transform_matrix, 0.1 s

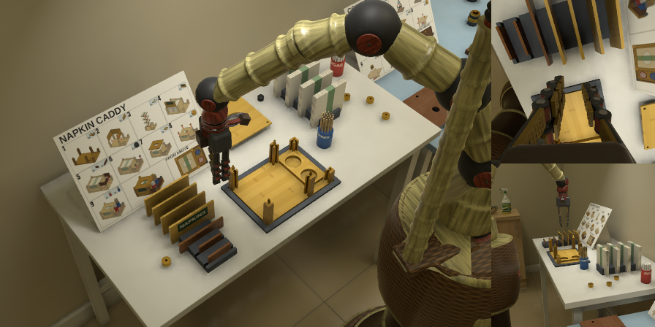R 414 512 177, 0 -1 -100, 100 7 0, 26. Base. Camera -621 863 1447, 61 -25 -75, -38 -92 0
matrix: -0.071 0.997 0.000 0.414 0.997 0.071 -0.008 0.512 -0.008 0.000 -1.000 0.177; gripper: 0.026
base: 0.000 0.000 0.000

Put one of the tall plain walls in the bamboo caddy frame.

matrix: -0.201 0.980 0.006 0.413 0.980 0.201 0.007 0.568 0.005 0.007 -1.000 0.156
